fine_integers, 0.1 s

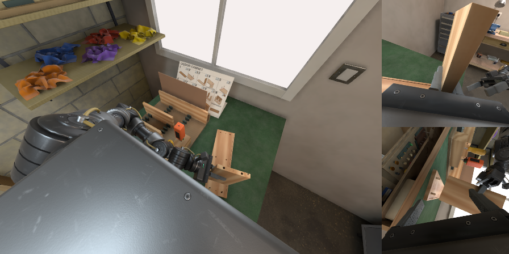R 178 -72 82, 72 67 -18, -19 45 87, 110. L 302 3 194, 30 -89 -35, -95 -29 -6, 15. Base. Head 34 55. Camera 110 40 762, 47 32 -82, 56 -83 0
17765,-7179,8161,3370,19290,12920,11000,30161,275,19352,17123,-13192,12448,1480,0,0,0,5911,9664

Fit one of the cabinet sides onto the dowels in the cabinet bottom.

17785,-7175,8175,3374,19283,12921,11000,27477,-455,18691,16555,-12292,12619,0,7,0,2,5904,9664
